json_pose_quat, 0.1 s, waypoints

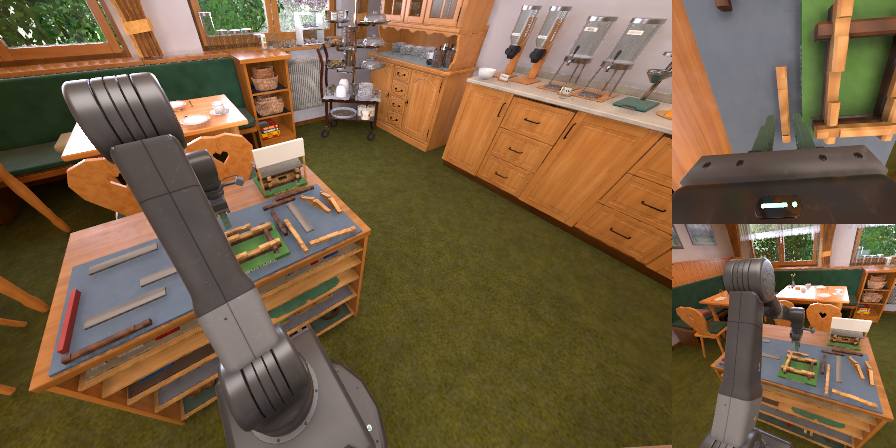R 610 -34 832, -1 0 -100, -100 -1 1, 26. Base. Camera -98 -43 1402, 61 -38 -70, -53 -85 0
{"arm": {"position": [0.610, -0.034, 0.832], "rotation": [0.002, 0.711, -0.703, -0.002], "gripper": 0.026}, "base": [0.000, 0.000, 0.000]}

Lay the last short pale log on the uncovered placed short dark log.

{"arm": {"position": [0.610, -0.034, 0.824], "rotation": [0.001, 0.710, -0.704, -0.002]}, "base": [0.000, 0.000, -0.001]}
